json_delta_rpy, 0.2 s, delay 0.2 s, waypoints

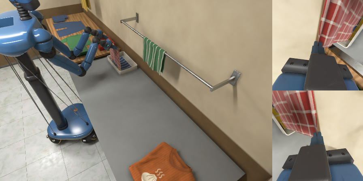R 675 -64 326, 83 0 -56, 56 0 83, 3. L 675 177 335, 83 0 -56, -56 1 -83, 3. Base. Camera 133 -1431 1133, 35 62 -70, 87 -50 -1

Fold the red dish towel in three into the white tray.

{"right": {"position": {"x": 0.0, "y": -0.1, "z": 0.3}, "grip": 0.05}, "left": {"position": {"x": 0.0, "y": 0.0, "z": 0.2}, "grip": 0.06}, "base": {"forward": -0.2, "left": -0.8, "turn_left": 0.0}}
